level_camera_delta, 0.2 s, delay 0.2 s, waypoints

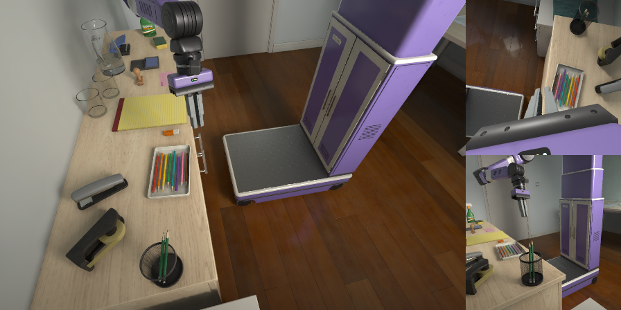R -108 460 497, 4 95 -30, -83 -13 -55, 9. Camera 649, 0 78 63, 100 1 0

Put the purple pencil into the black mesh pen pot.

R428570490492534488501
